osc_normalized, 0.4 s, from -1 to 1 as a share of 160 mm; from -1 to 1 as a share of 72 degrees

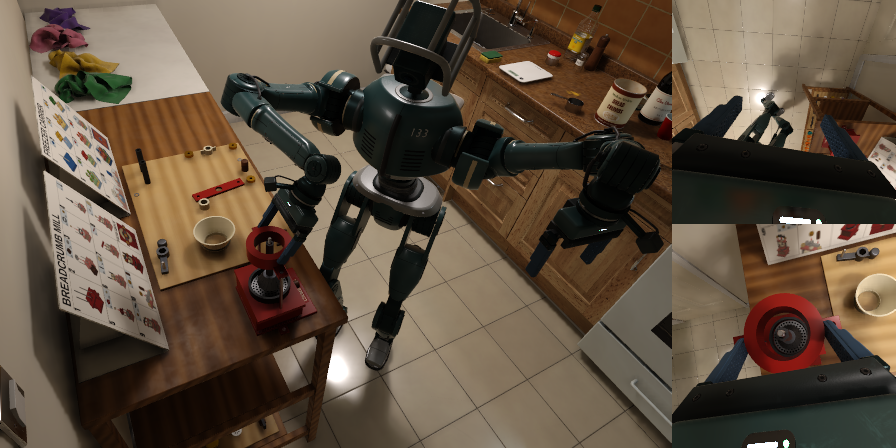R 521 -112 235, 44 -30 -85, -55 -83 1, 104. L 438 432 433, 0 1 -100, 72 -69 0, 110. Base. Camera 1095 266 989, -66 -27 -71, -47 88 10

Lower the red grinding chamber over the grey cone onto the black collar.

[-0.006, 0.003, -0.275, -0.002, 0.000, -0.002, -0.70, 0.000, 0.000, 0.000, 0.000, 0.000, 0.000, -1.00, 0.000, 0.000, 0.000]
